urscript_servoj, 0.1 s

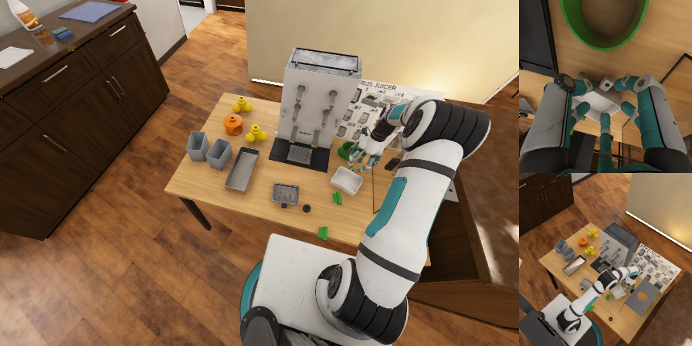R joints 11 51 78 3 65 118, 626 -93 72, -24 10 -97, -63 -77 8, 54, tips 0 -35 147, 33 -11 147, 20 28 147, -21 28 146, -33 -11 146. Torso joints 604. Base. Head 16 58. Camera 9 205 816, 51 15 -85, 28 -96 0
servoj([0.1854, 0.8908, 1.3677, 0.0561, 1.1415, 2.0521])
rq_move(168)
set_thumb([0.000, -0.035, 0.147])
set_index([0.033, -0.011, 0.147])
set_middle([0.020, 0.028, 0.147])
set_ring([-0.021, 0.028, 0.146])
set_little([-0.033, -0.011, 0.146])
set_torso([0.604])
set_base([0.000, 0.000, 0.0000])
set_head([0.2800, 1.0132])

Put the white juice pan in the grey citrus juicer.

servoj([0.1846, 0.8956, 1.3732, 0.0566, 1.1310, 2.0511])
set_middle([0.021, 0.028, 0.147])
